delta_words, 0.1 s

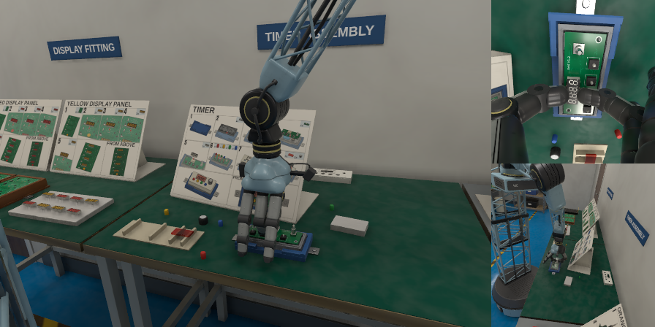R 35 395 666, 1 100 0, -37 0 -93, 9, tips 0 -17 158, 30 106 171, 0 15 159, -30 95 176. Base. Camera 1216, -2 34 94, 100 5 0

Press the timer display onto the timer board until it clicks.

R down 2 tipaway 0 open 4t500498500i500501500m500502501r500500500 B500500500
